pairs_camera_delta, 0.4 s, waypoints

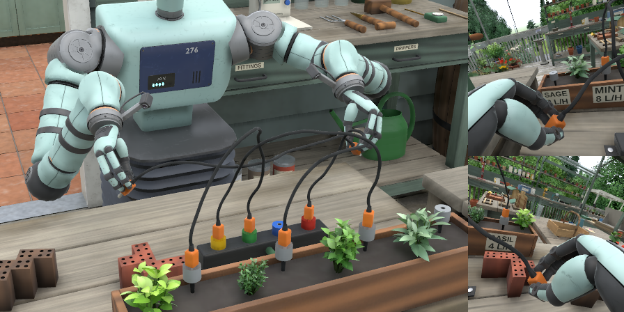R -191 48 1184, 43 90 2, -27 15 -95, 11, tips 13 26 104, 20 50 105, 5 50 105. L 239 -22 1296, -24 96 -13, -78 -11 62, 11, tips 13 -26 105, 21 -49 106, 6 -50 105. Camera 684, 1 -91 -42

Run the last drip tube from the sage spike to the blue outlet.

R: position x=+84 y=-9 z=+17 rotation rx=-2.6 ry=+11.5 rz=-8.0 grip=-11 thumb thumb_x=+3 thumb_y=+21 thumb_z=-8 index index_x=-2 index_y=-11 index_z=-4 middle middle_x=-1 middle_y=-9 middle_z=-5 | L: position x=+35 y=+2 z=-45 rotation rx=-9.1 ry=-7.9 rz=+5.1 grip=-11 thumb thumb_x=+3 thumb_y=-22 thumb_z=-8 index index_x=-3 index_y=+11 index_z=-4 middle middle_x=-1 middle_y=+9 middle_z=-5
